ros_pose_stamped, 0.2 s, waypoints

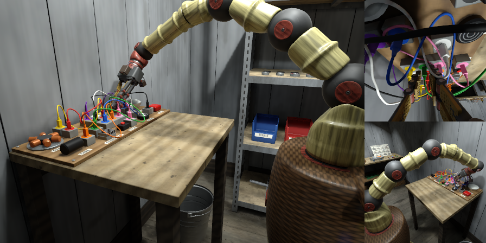R 806 -9 72, 11 69 -72, -99 17 1, 19. Base. Camera 191 737 310, 37 -87 -31, -92 -39 0
pose: {position: {x: 0.8058, y: -0.0087, z: 0.0725}, orientation: {x: -0.596, y: 0.709, z: 0.246, w: 0.286}}
gripper: {position: 0.0191}
base: {forward: 0.0000, left: 0.0000, turn_left: 0.000}

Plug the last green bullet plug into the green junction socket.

pose: {position: {x: 0.8058, y: -0.0086, z: 0.0720}, orientation: {x: -0.597, y: 0.708, z: 0.248, w: 0.284}}
gripper: {position: 0.0217}
base: {forward: -0.0001, left: 0.0000, turn_left: 0.000}
